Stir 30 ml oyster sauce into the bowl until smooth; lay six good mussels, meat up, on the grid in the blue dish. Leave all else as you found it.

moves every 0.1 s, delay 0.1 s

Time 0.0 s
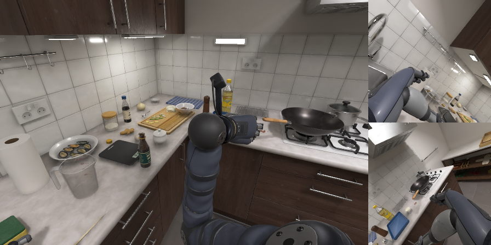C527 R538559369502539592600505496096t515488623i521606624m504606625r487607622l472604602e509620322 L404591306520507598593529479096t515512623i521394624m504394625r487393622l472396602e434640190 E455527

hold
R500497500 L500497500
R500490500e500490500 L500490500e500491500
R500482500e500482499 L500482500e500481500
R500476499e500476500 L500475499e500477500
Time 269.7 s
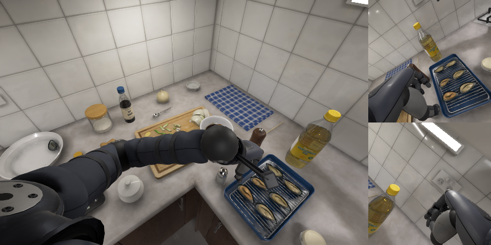C546 R630584317524591532556460573000t521544580i517548625m506544574r490540566l478539560e635559208 L544615312511599493423504436028t516483624i515424626m506457574r490460566l479461559e453608322 E525546

hold
hold
Rt500500502i500503501m500500501
Rt499498518i499517504m499501512r500499505l500499501
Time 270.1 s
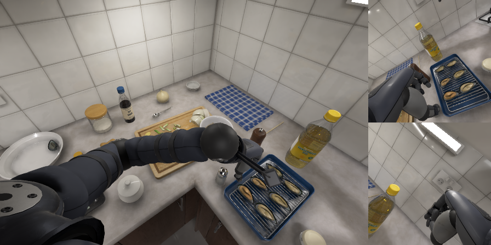C546 R630584317524591532556460573000t521544580i517548625m506544574r490540566l478539560e635559208 L544614312510599492423503436028t516483624i515424626m506457574r490460566l479461559e453608322 E525546

Rt497481538i500535504m498509532r499501524l500497514
Rt496458541i502545500m498538546r498527550l498510538
Rt496448525i504540496m498559537r497554550l494543546
Rt498462507i504526495m500552518r498564529l493565528
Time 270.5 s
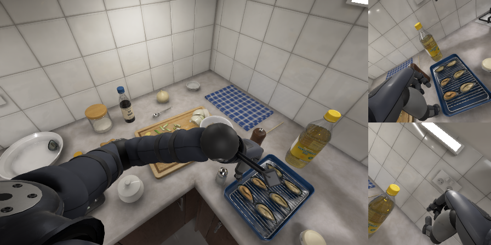C546 R630584317524591532556460573023t518528617i517579629m504553607r489541593l478536577e635559208 L544614312510599492423503436028t516483624i515424626m506457574r490460566l479461559e454608322 E525546

Rt499481498i503515496m501526502r500537507l495554505
Rt499493498m500510499r500517498l500524495
Rm500504500r500508499l501508496
Rl500505498
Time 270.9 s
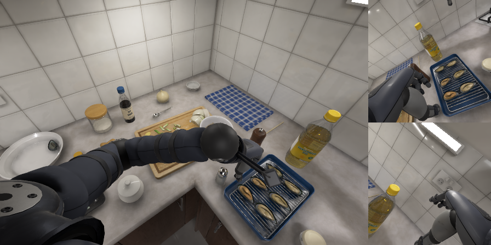C546 R630584317524591532556460573096t515490623i521602625m504603625r488600623l471600605e635559208 L544614312510599492423503436028t516483624i515424626m506457574r490460566l479461559e454608322 E525546

Rt500499500l500504498
Rl500502499
hold
hold
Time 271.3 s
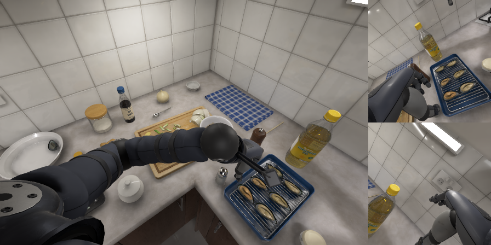C546 R630584317524591532556460573096t515488623i521602625m504606625r487607622l472604602e635559208 L544614312510599492423503436028t516483624i515424626m506457574r490460566l479461559e454608322 E525546

hold
hold
hold
hold
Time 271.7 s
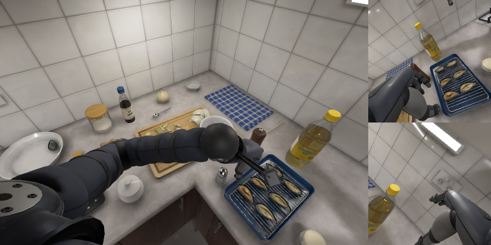C546 R630584317524591532556460573096t515488623i521602625m504606625r487607622l472605602e635559208 L544614312510599492423503436028t516483624i515424626m506457574r490460566l479461559e454608322 E525546

hold
hold
hold
hold
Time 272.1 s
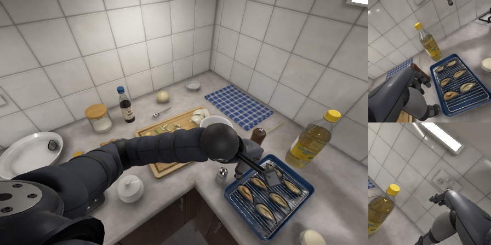C546 R630584317524591532556460573096t515488623i521602625m504606625r487607622l472605602e635559208 L544614312510599492423503436028t516483624i515424626m506457574r490460566l479461559e454608322 E525546

hold
hold
hold
hold
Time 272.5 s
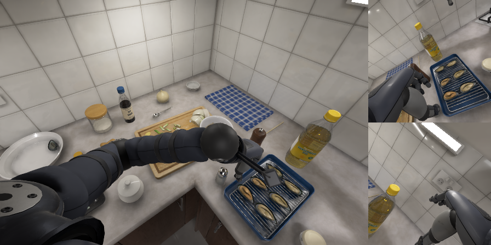C546 R630584317524591532556460573096t515488623i521602625m504606625r487607622l472605602e635559208 L544614312510599492423503436028t516483624i515424626m506457574r490460566l479461559e454608322 E525546

done
